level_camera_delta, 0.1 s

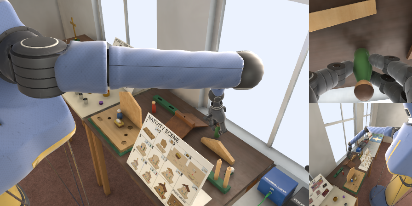R 352 980 1059, 19 98 10, -40 -1 92, 20, tips 0 -21 176, 15 22 178, -15 21 178. Base. Camera 1048, 0 60 80, 100 1 0

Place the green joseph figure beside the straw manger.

R500493499500500500486t500512496i500489497m500489496 B500500500
